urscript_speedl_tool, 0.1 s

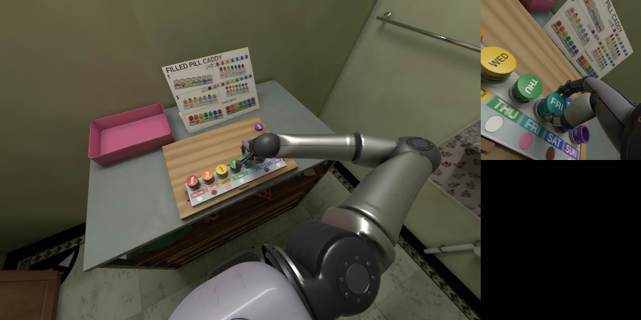R 29 508 367, 0 100 0, -33 0 94, 35, tips 12 15 104, 21 62 105, 5 62 105, -8 36 47. Base. Head -26 55. Camera 591, 0 82 57, 100 0 0

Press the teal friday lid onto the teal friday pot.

speedl(in_tool([-0.001, -0.005, 0.026, 0.00, 0.00, 0.00]), a=5)
rq_move(191)
set_thumb([0.000, 0.000, 0.000])
set_index([0.000, 0.000, 0.000])
set_middle([0.000, 0.000, 0.000])
set_ring([0.000, 0.000, 0.000])
set_base([0.000, 0.000, 0.00])
set_head([0.00, 0.00])
